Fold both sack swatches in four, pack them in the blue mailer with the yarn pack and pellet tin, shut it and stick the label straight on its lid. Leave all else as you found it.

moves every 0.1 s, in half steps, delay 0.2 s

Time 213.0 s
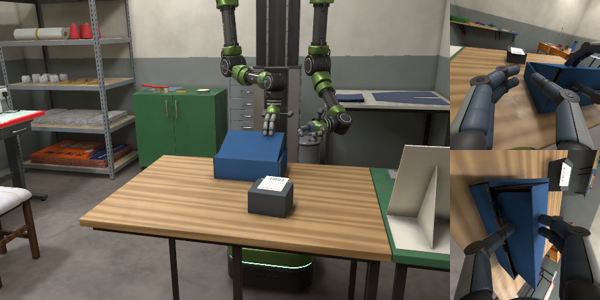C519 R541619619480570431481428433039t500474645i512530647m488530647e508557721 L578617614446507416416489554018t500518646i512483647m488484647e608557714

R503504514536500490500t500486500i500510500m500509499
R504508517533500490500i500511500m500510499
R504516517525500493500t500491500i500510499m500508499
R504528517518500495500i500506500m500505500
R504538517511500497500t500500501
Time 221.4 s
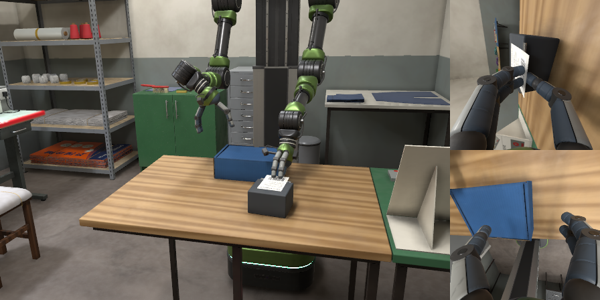C519 R488604608520598494406521527115t500433646i512566646m488566647e489568697 L541632544467537413513593535000t500506645i512492646m488492647e589560659

R510502501 L507440520494500503500
R513502501 L510422525480500507500i500508497
R513502501499500499500 L510410531471500511500
R514504499 L506408546468498511500
R515506498 L500412568473496508500
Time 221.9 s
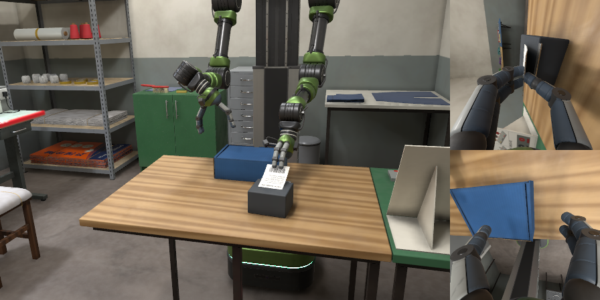C519 R490604608520598494406521527115t500433646i512566646m488566647e490568697 L542621547466531411511595529000t500505644i512492646m488493647e593565668

R518506498 L488436597483492504500
R518506498 L476462621492488500500
R520506499500500497500 L465484636494488500500
R520506499 L460494642493488502500
R520508499 L460498642492492503500
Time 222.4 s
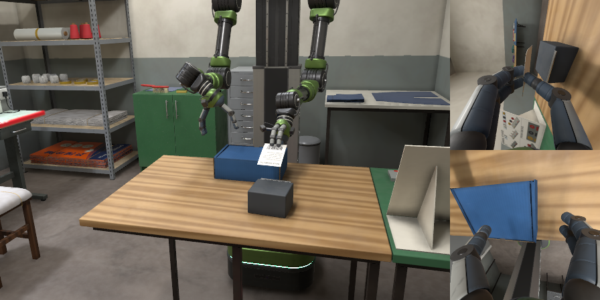C519 R493606607521598494406522527115t500433646i512566646m488566647e491568697 L539609564470520407507598518000t500505644i512492646m488493647e598573688

R518508498 L460496642490496508500
R518508498 L463494642492498509500
R518506498499500499500 L466492639493502510500
R517504499 L469490629495502509500
R516504501 L474492617497504506500
